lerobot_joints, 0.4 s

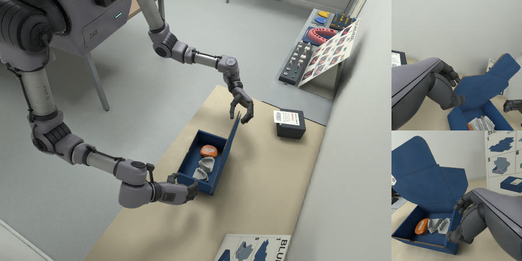R joints -8 14 101 62 -54 9, 440 -180 116, -2 80 -60, 100 -2 -6, 55, tips 15 12 124, 24 82 125, 5 82 125, -14 82 122, -36 83 110. L joints 6 13 86 83 -54 -4, 521 143 166, 1 -93 -38, -100 2 -9, 30, tips 15 -24 124, 23 -70 125, 5 -70 125, -13 -70 122, -33 -70 109. Torso joints 651. Base. Camera 626 -554 944, -24 57 -79, 91 42 3
{"right_j1.pos": -7.7, "right_j2.pos": 14.2, "right_j3.pos": 100.9, "right_j4.pos": 61.6, "right_j5.pos": -54.2, "right_j6.pos": 9.0, "right_grip.pos": 57, "right_thumb_x.pos": 14.6, "right_thumb_y.pos": 11.9, "right_thumb_z.pos": 124.2, "right_index_x.pos": 23.7, "right_index_y.pos": 81.9, "right_index_z.pos": 125.2, "right_middle_x.pos": 5.0, "right_middle_y.pos": 81.7, "right_middle_z.pos": 125.2, "right_ring_x.pos": -13.9, "right_ring_y.pos": 82.3, "right_ring_z.pos": 121.8, "right_little_x.pos": -35.5, "right_little_y.pos": 82.6, "right_little_z.pos": 109.8, "left_j1.pos": 5.8, "left_j2.pos": 12.8, "left_j3.pos": 86.5, "left_j4.pos": 83.1, "left_j5.pos": -53.9, "left_j6.pos": -3.9, "left_grip.pos": 32, "left_thumb_x.pos": 14.8, "left_thumb_y.pos": -24.3, "left_thumb_z.pos": 124.3, "left_index_x.pos": 22.5, "left_index_y.pos": -69.6, "left_index_z.pos": 125.2, "left_middle_x.pos": 5.0, "left_middle_y.pos": -69.6, "left_middle_z.pos": 125.1, "left_ring_x.pos": -12.8, "left_ring_y.pos": -69.9, "left_ring_z.pos": 122.0, "left_little_x.pos": -32.9, "left_little_y.pos": -70.2, "left_little_z.pos": 109.2, "t1.pos": 650.7, "forward.pos": 0.0, "left.pos": 0.0, "turn_left.pos": 0.0}

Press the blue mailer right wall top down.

{"right_j1.pos": -6.7, "right_j2.pos": 9.4, "right_j3.pos": 95.1, "right_j4.pos": 58.5, "right_j5.pos": -53.0, "right_j6.pos": 4.6, "right_grip.pos": 75, "right_thumb_x.pos": 14.6, "right_thumb_y.pos": 3.3, "right_thumb_z.pos": 124.2, "right_index_x.pos": 24.7, "right_index_y.pos": 90.4, "right_index_z.pos": 125.2, "right_middle_x.pos": 5.0, "right_middle_y.pos": 90.4, "right_middle_z.pos": 125.2, "right_ring_x.pos": -15.0, "right_ring_y.pos": 90.8, "right_ring_z.pos": 121.8, "right_little_x.pos": -36.7, "right_little_y.pos": 90.4, "right_little_z.pos": 108.8, "left_j1.pos": 5.8, "left_j2.pos": 12.9, "left_j3.pos": 86.5, "left_j4.pos": 83.1, "left_j5.pos": -53.9, "left_j6.pos": -3.9, "left_grip.pos": 32, "left_thumb_x.pos": 14.9, "left_thumb_y.pos": -24.2, "left_thumb_z.pos": 124.3, "left_index_x.pos": 22.5, "left_index_y.pos": -68.8, "left_index_z.pos": 125.3, "left_middle_x.pos": 5.0, "left_middle_y.pos": -69.7, "left_middle_z.pos": 125.1, "left_ring_x.pos": -12.7, "left_ring_y.pos": -70.0, "left_ring_z.pos": 122.0, "left_little_x.pos": -33.3, "left_little_y.pos": -70.9, "left_little_z.pos": 109.2, "t1.pos": 650.7, "forward.pos": 0.1, "left.pos": 0.1, "turn_left.pos": 0.0}
